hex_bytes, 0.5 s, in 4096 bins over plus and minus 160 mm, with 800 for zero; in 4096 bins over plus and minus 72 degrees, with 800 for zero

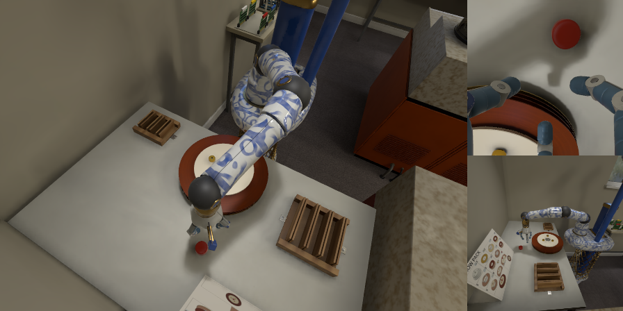R -26 697 219, 0 100 6, -96 -2 28, 59, tips 0 -37 146, 33 19 147, -33 19 146. Base. Camera 810, 7 82 56, 100 -8 0

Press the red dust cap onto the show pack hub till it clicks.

AF07E996B81384B764950800800800800800800800800800800800800
